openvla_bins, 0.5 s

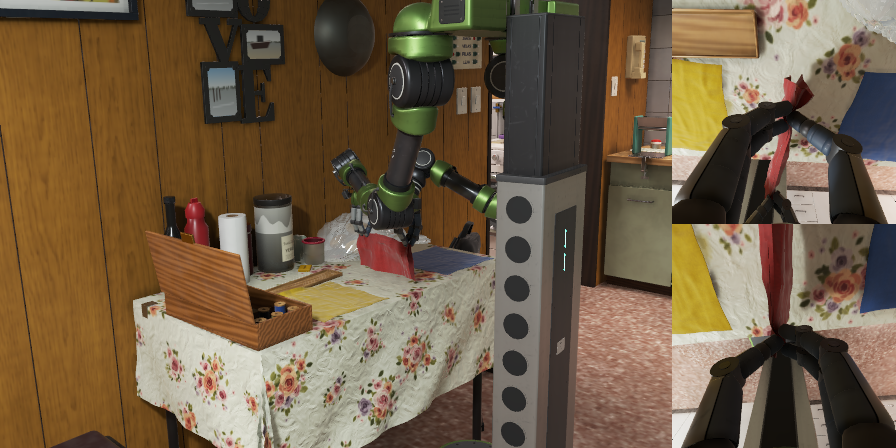R 214 50 2029, 3 98 22, 73 -17 66, 0, tips 0 -9 144, 12 3 146, -12 3 146. L 90 25 2158, 3 98 21, 73 -17 67, 0, tips 0 12 144, 12 0 145, -12 -1 145. Base. Camera 647, -3 -97 -22

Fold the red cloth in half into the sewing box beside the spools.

127 128 126 128 128 128 0 128 128 128 128 128 128 128 128 128 127 128 127 128 128 128 1 128 128 128 128 128 128 128 128 128 131 223 128
